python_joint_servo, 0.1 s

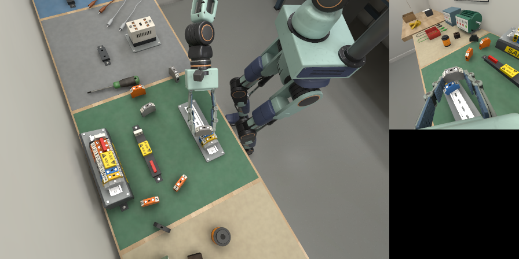R joints 40 76 64 119 -41 17 121, 417 302 114, -3 78 -63, 100 5 0, 54. Torso joints 413. Base. Camera 533 599 803, -12 -38 -92, -99 9 9
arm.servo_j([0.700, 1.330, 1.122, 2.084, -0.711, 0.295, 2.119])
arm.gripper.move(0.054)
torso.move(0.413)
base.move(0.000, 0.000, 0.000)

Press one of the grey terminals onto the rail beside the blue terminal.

arm.servo_j([0.750, 1.467, 1.184, 1.962, -0.713, 0.563, 1.929])
arm.gripper.move(0.043)
